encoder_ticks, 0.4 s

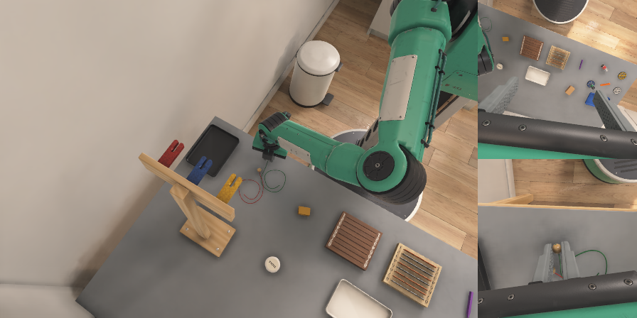R joints 82 -8 135 115 122 54 56, 330 -467 830, 0 1 -100, -4 100 1, 12. L joints 133 24 -89 101 -47 100 -99, 417 40 1463, 0 0 -100, 0 100 0, 110. Torso joints 779. Camera 770 -394 1836, -36 -15 -92, -38 93 -1
2975,1958,3586,3352,3442,2667,2689,12,3564,2324,1039,3196,1511,3186,922,110,779

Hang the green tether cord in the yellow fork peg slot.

3048,1945,3552,3427,3404,2697,2692,0,3564,2324,1039,3197,1511,3186,922,110,779
